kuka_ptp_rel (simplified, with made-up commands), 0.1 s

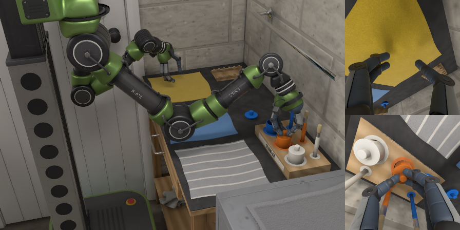R joints 8 35 93 -26 -96 -147, 659 -347 890, 1 0 -100, -64 77 0, 5, tips 0 -13 145, 12 9 146, -12 10 146. L joints -4 -15 146 -28 -81 -140, 427 252 851, 34 0 -94, 72 64 26, 54, tips 0 36 146, 12 -35 146, -12 -35 146. Torso joints 475. Base. Camera 90 -1339 1649, 17 83 -53, 97 -22 -5

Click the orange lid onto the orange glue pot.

R: PTP_REL {A1 -0.01, A2 0.25, A3 0.29, A4 -0.03, A5 -0.46, A6 -0.22}
R: GRIP(0.0)
L: PTP_REL {A1 0.04, A2 -0.08, A3 0.07, A4 0.03, A5 0.04, A6 0.00}
